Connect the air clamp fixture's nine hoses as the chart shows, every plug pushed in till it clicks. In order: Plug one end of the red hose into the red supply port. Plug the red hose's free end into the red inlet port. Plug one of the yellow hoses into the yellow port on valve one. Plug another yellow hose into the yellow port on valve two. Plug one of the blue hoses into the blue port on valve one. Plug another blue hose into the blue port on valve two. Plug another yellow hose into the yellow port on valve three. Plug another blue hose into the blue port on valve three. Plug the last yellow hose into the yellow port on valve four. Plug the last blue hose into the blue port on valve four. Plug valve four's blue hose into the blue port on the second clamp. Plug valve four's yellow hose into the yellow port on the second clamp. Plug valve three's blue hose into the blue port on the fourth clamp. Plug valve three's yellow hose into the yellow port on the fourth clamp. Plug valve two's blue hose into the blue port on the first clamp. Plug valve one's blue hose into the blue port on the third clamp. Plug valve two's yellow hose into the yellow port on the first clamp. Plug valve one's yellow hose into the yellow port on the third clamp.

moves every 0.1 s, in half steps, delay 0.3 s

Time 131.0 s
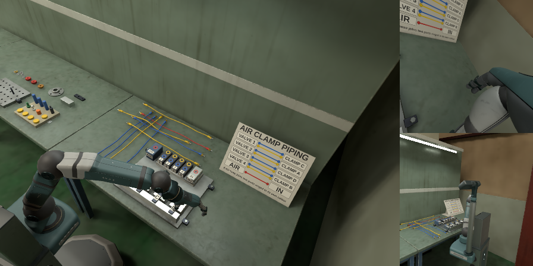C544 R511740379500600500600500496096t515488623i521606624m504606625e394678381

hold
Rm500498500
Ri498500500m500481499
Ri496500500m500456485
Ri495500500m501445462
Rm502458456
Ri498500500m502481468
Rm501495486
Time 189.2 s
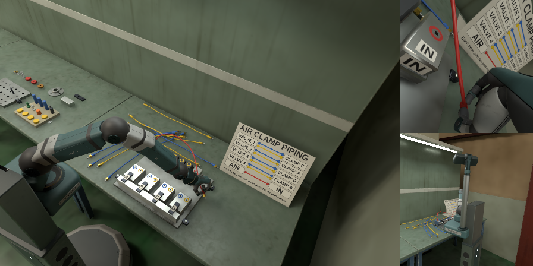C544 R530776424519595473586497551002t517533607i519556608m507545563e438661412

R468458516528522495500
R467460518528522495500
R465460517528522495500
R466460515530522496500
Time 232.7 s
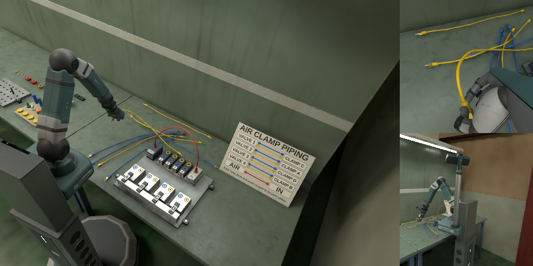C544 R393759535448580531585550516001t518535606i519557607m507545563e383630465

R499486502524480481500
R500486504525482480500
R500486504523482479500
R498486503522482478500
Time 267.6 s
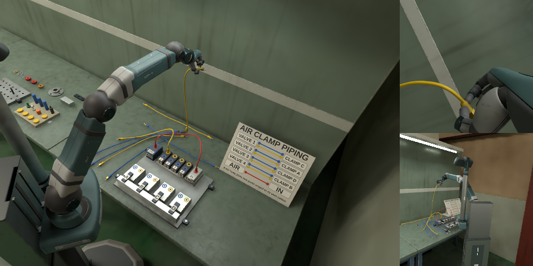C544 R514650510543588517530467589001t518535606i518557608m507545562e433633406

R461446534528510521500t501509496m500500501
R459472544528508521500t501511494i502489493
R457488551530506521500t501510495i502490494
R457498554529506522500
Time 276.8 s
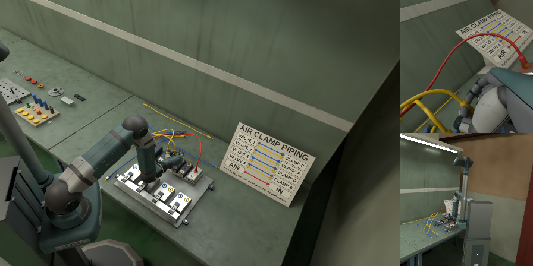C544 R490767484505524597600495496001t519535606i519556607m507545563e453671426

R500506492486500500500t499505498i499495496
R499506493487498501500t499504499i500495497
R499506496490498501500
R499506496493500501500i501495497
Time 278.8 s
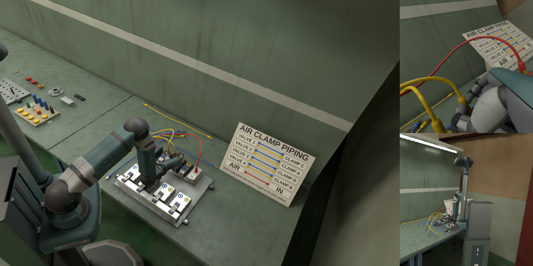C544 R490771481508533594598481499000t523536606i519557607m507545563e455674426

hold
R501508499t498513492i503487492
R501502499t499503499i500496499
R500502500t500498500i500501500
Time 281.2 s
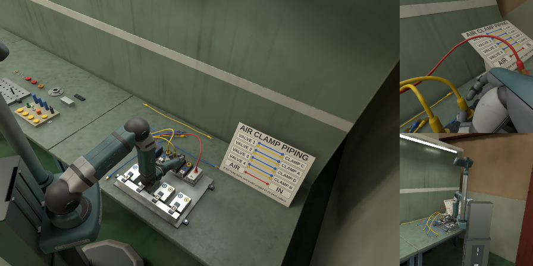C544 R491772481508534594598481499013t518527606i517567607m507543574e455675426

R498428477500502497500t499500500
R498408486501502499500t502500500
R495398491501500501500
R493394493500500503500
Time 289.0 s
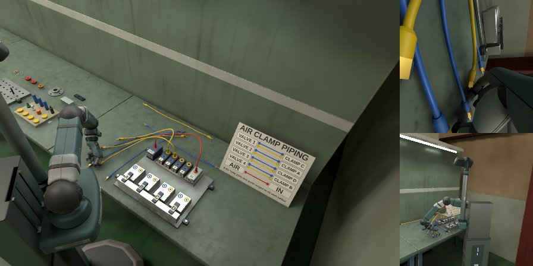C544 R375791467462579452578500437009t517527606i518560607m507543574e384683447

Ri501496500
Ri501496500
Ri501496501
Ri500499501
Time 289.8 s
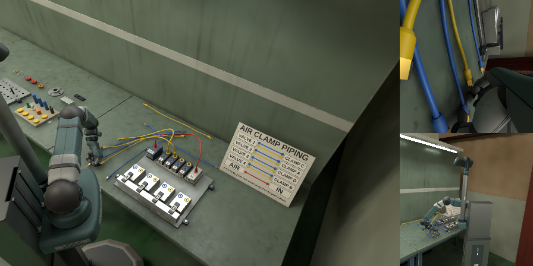C544 R375791467462579452578500437006t518527606i519553607m507543574e384683447

Ri501493497m500500497
Rm500500497
Rm500500497
hold
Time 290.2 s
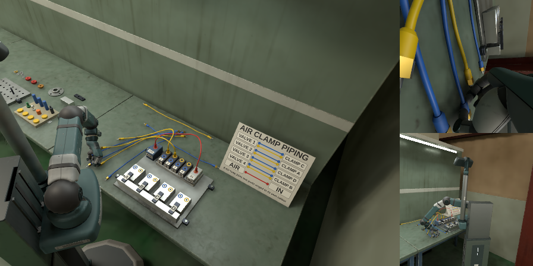C544 R375791468461579453578501438003t518531607i519555607m507543571e384683447

R503494497t501509494i503486492m500500497
R503472497t502516490i504481487
R497446494t502517489i505480486m500500497
R488428484500496500500t501513491i504483489m500501497
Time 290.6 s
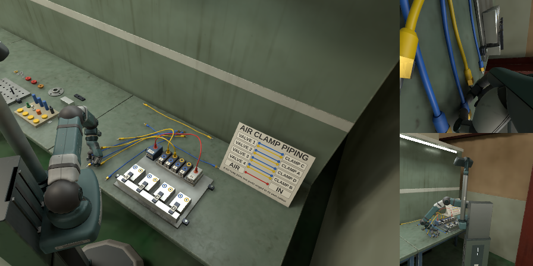C544 R375790468461579453578501438002t518532607i519555608m507543567e384683447

R474426469499490501500t499509493i502487492
R458436449497484500500m500501498
R447442435499480499500t498512492i503486491m500501499
R444440432500480500500t499513491i502484489
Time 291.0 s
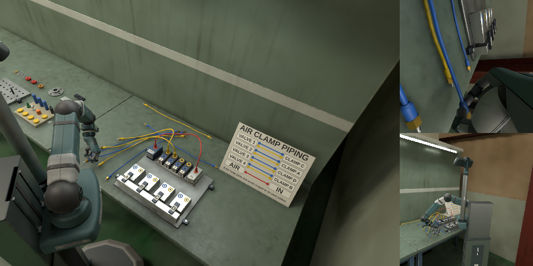C544 R373778465462579452579501439002t520532608i519554608m507544564e383674444

R451430442500480500500t500515489i503482486
R460416458497484500500t500517488i504480485
R470406473497488500500t500518487i505479484
R479398487499492501500
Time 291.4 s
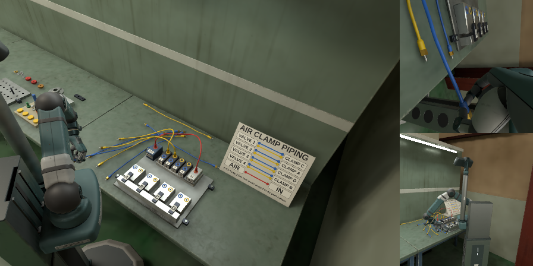C544 R362765451470579447587501451003t519532608i519555608m507545562e375658435

R486394494499494501500
R487396495500494503500
R487396498503494506500
R490394501507492510500
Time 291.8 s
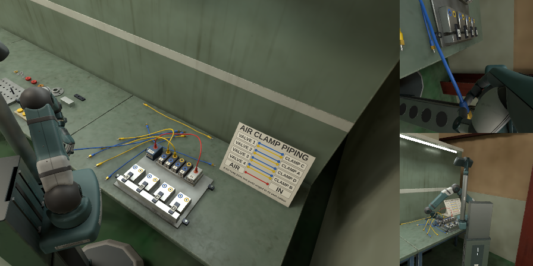C544 R356744446474579445591501459002t519533608i519555608m507545562e373645423

R494398503511490517500
R496412504516486523500
R497426506519486526500
R501436507522486526500
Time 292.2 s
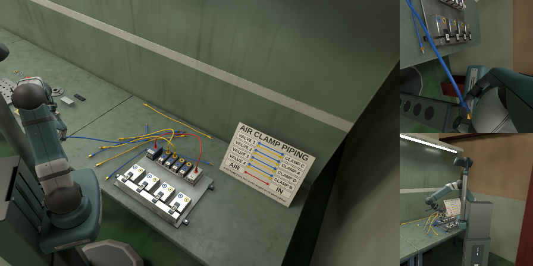C544 R353721446472580447593508464002t519533608i519555609m507545562e376634412

R501442507523486525500t499517487i505480484
R501444507522484523500t498513490i504483487
R501444507523484522500t497508493i503486491m500501499
R501444507525484521500t497506494i503488492m500500499
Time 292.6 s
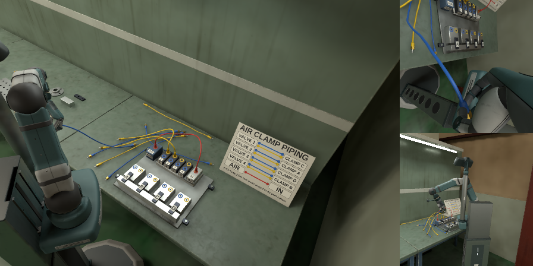C544 R353705448462581456592531477002t519533608i519555609m507545562e384625400

R500444506525482521500
R498444507526482519500m500499501
R498446507528482518500
R498446507526482516500
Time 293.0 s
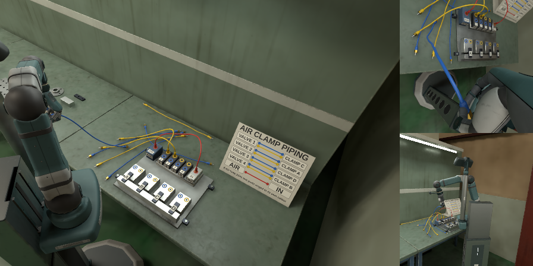C544 R352692450453581465587549496002t518533607i519555609m507546561e390619388

R500444506528482515500
R498444507528480515500
R500444506529480514500
R498444507531482512500
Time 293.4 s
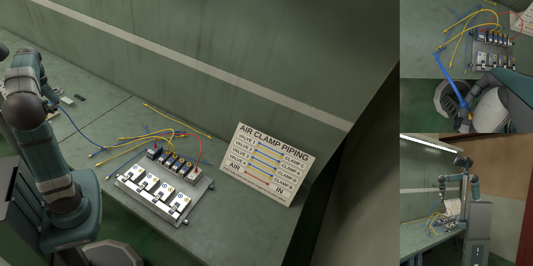C544 R352680451446580474579559518002t518533607i518555609m507545562e396616377

R498444507529482511500
R500446508531482510500
R501448513531482510500
R505452520532484508500
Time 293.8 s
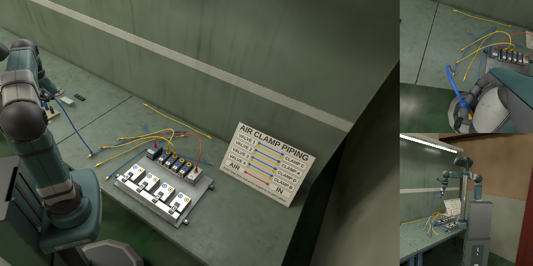C544 R351668453441579484568559543002t518533607i518555609m507545562e401616367

R510458531534486507500
R520466545535490505500i503486491
R534476554535494503500t499508494i504484489
R549488558537498501500t500510493i504483488
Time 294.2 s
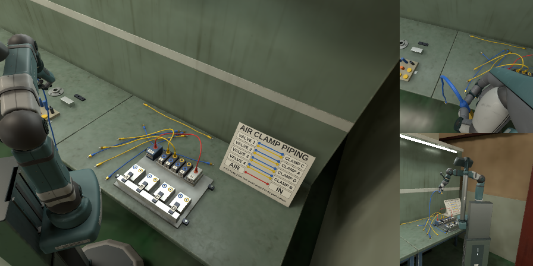C544 R352657458438578495558550564002t517533607i519555609m507545562e404616359

R562498560538502500500t500512492i504481486
R573506563538506497500t501514490i505480484
R578510566537508493500t501516489i505478482
R581512569536508491500
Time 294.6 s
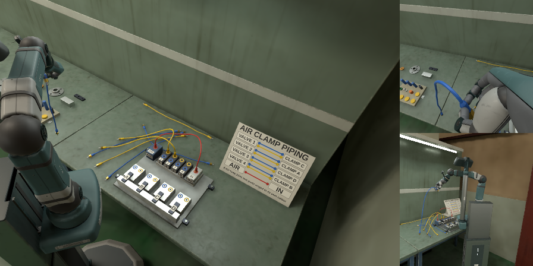C544 R359652470437577513554532578001t517533607i519555609m507545562e405616355

R580514568536508488500
R578516564536508486500i505479483
R577526556535508484500
R578542548530506483500
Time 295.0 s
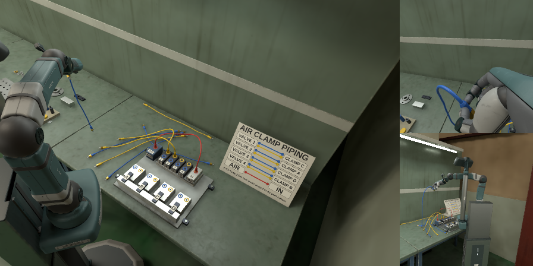C544 R373654483441574533558511581001t517534606i519555609m507545562e403616354

R567564539526506481500
R547586533516502482500
R529600525505500485500
R512606516498498489500
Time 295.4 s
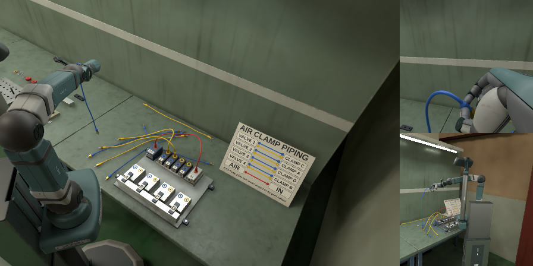C544 R390661498453569555561481577000t516534606i519555609m507545562e401616358

R503606509495496491500
R500606503492496494500
R509604497492500494500t503514491i505480484
R524600491496504496500t502510494i504483487m500501499
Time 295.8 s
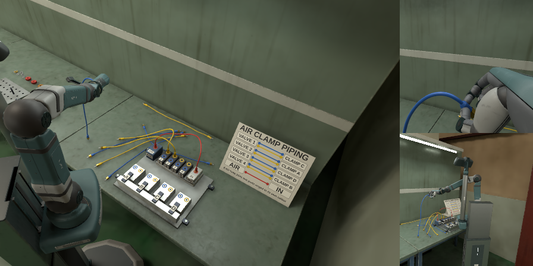C544 R395683503459572556557472577000t515534606i519555609m507545562e401616369

R546590482500510500500t502505496i503486490
R566576474506516503500t501504497
R580560469508522506500
R592546466511526506500m500499501
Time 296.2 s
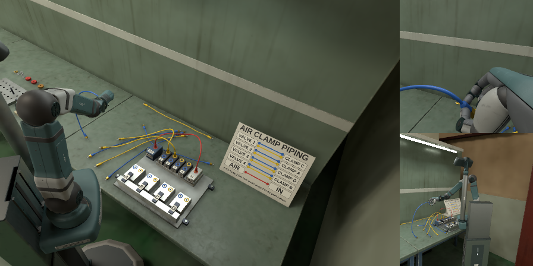C544 R399705501462576553557474578001t515534606i519555609m507545562e402617382

R597536464514526506500t501507495i503485488
R600530464515528508500t502510494i504483487
R600530464515528508500t502512493i504481485
R602532465515528508500t503514491i505480483
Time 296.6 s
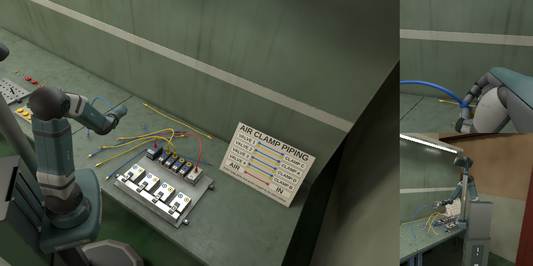C544 R414716496467571562568472568001t516534606i519555609m507546562e405619390

R602534468514530509500t503516490i505478481
R601540471512530513500
R600544475511530517500
R597550478509528522500i505479482
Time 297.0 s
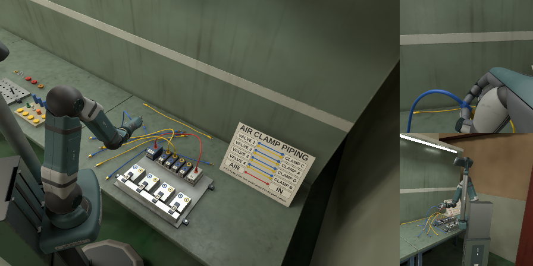C544 R438724488479560577583470546001t516534606i519555609m507545562e412622397

R593554482508528523500
R585560486505524523500
R571566488505522520500
R557572491504516516500
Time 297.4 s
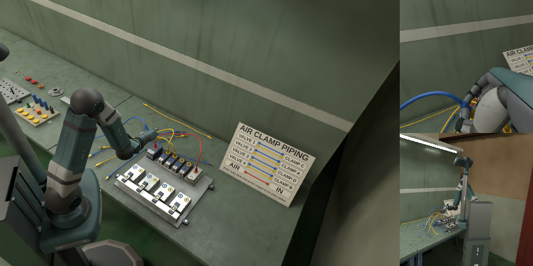C544 R458734484488552585594480526001t516534606i519555609m507545562e424630406

R541574492504512510500
R527574494503508506500
R516566496500504503500t504514491i505480483
R507554496
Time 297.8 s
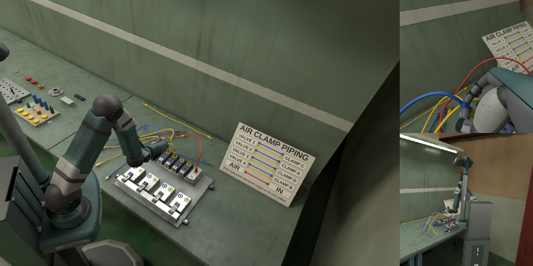C544 R472748482493548588599492512001t516534606i519555609m507545562e435640415

R504536496t503515491i505479482
R503516497t503512493i505481484
Rt502508496i504484488m500501499
Rt501503498i503487491
